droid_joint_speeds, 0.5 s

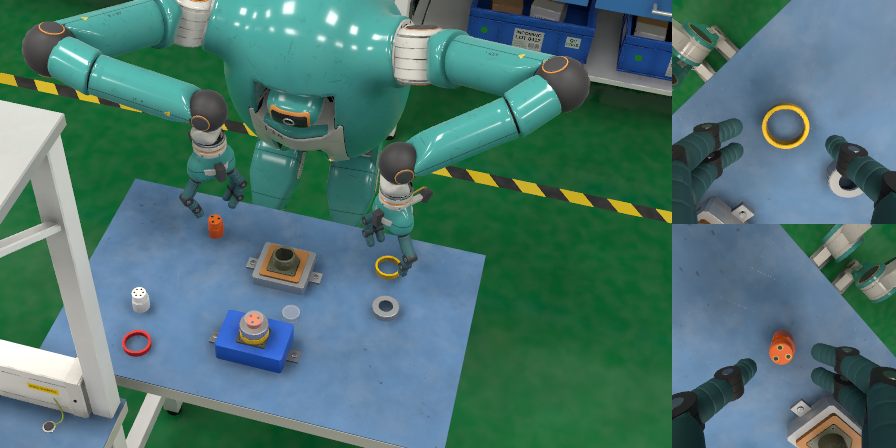R joints 126 61 -84 125 103 -81 -47, 394 -86 878, 0 0 -100, -73 68 0, 46, tips 0 -32 145, 12 31 146, -12 31 146. L joints 145 89 -122 132 -80 67 111, 393 254 847, 0 0 -100, 68 73 0, 71, tips 0 45 145, 12 -43 147, -12 -43 146. Torso joints 364. Base. Camera 1608 408 2263, -66 -14 -74, -25 97 4

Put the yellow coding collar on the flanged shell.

[0.00, 0.00, 0.00, 0.00, 0.00, 0.00, 0.00, 0.63, 0.000, 0.000, 0.000, 0.000, 0.000, 0.000, 0.000, 0.000, 0.000, -0.12, -0.04, -0.03, 0.00, -0.12, -0.11, 0.04, 0.50, 0.000, -0.013, 0.000, 0.000, 0.010, 0.000, 0.000, 0.010, 0.000, 0.000, 0.000, 0.000, 0.000]
